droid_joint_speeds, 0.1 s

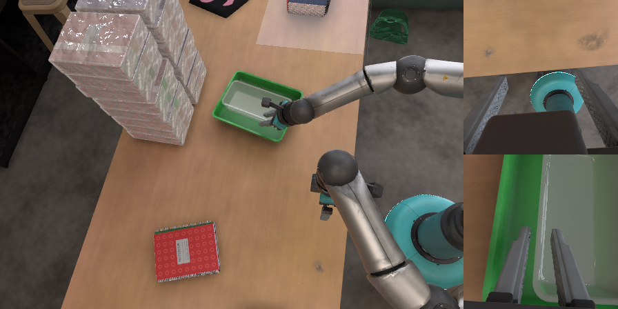R joints 86 16 -123 42 -105 42 60, 676 -217 49, 57 -22 -79, -27 -96 8, 24. L joints 102 25 -88 81 -80 98 -123, 457 72 242, 0 0 -100, 0 -100 0, 80. Torso joints 187. Camera 502 284 1070, 23 -32 -92, -96 -20 -17

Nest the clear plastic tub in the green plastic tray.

[0.19, 0.14, -0.07, 0.41, -0.12, 0.10, 0.25, 0.70, 0.00, 0.00, 0.00, 0.01, 0.00, 0.00, 0.01, 0.00, 0.000]
